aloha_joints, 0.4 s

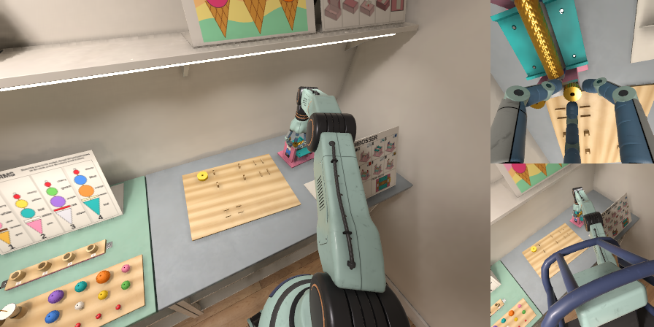R joints 30 64 41 2 73 -170, 600 -349 143, -1 0 -100, -76 65 1, 33, tips 0 -25 147, 21 12 146, -21 12 146. Torso joints 322. Base. Camera 42 177 754, 63 -28 -72, -40 -91 0
[0.524, 1.109, 0.708, 0.029, 1.273, -2.964, 0.23, 0.000, -0.025, 0.147, 0.021, 0.012, 0.146, -0.021, 0.012, 0.146, 0.322, 0.000, 0.000, 0.000]

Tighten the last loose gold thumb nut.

[0.525, 1.110, 0.706, 0.029, 1.273, -2.962, 0.17, 0.000, -0.020, 0.147, 0.017, 0.010, 0.146, -0.018, 0.010, 0.146, 0.322, 0.000, 0.000, 0.000]
